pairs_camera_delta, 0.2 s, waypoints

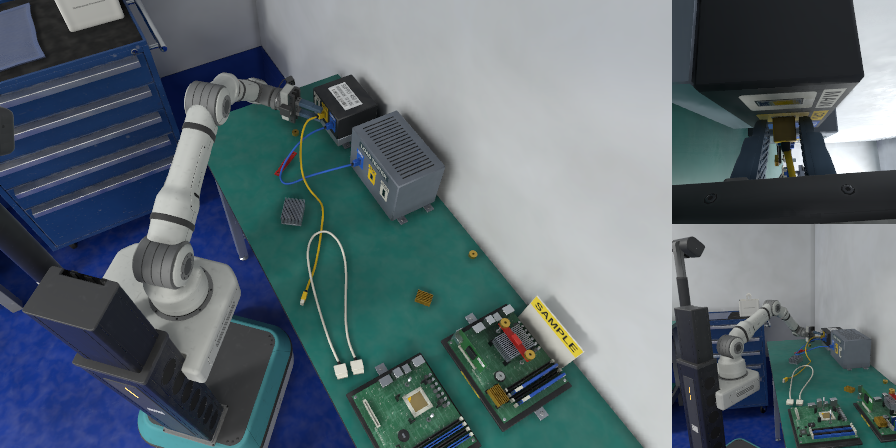R -54 -342 1499, 91 37 -21, 4 -56 -83, 26. Base. Camera 1142, 2 -55 -84

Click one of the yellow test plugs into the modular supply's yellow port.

position x=+0 y=+0 z=+0 rotation rx=+0.0 ry=-0.1 rz=+0.1 grip=+6 | base forward=+0 left=+0 turn_left=+0.0
